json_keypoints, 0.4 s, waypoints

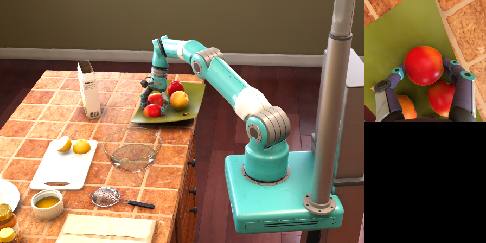R 398 -397 25, 21 27 -94, 80 -61 0, 67, tips 0 -43 122, 10 37 123, -10 40 123. Camera 344 1308 1036, -2 -85 -53, -100 5 -4
{"arm": {"points": [372.7, -429.6, 137.8, 363.4, -370.6, 25.0, 432.8, -423.4, 25.4], "thumb": [0.0, -43.2, 122.1], "index": [9.7, 36.7, 123.4], "middle": [-9.7, 40.1, 122.9]}}

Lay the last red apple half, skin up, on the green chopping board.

{"arm": {"points": [367.7, -428.5, 174.9, 351.8, -364.5, 62.0, 434.7, -427.6, 62.6], "thumb": [0.0, -49.8, 122.2], "index": [9.7, 47.4, 123.5], "middle": [-9.7, 47.3, 123.0]}}
